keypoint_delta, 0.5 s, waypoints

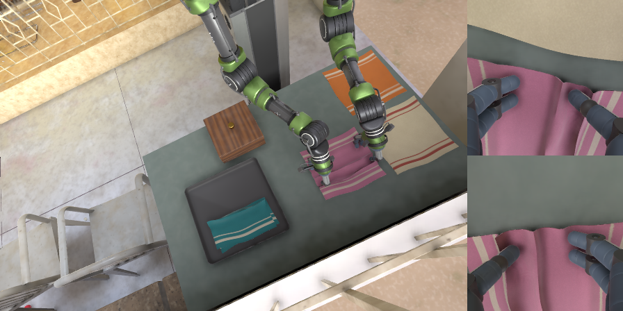R 122 1064 345, 0 100 0, -34 0 94, 54, tips 0 -38 145, 12 33 146, -12 34 146. L 311 1064 425, 0 100 0, 47 0 -88, 55, tips 0 35 145, 12 -36 146, -12 -38 146. Base. Camera 1081, -19 90 38, 98 20 0

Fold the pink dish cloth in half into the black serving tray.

R499505501488499532511499468t500517497i500484498m500483498 L500504501483499531518500466t500481497i500517498m500520498 B500500500
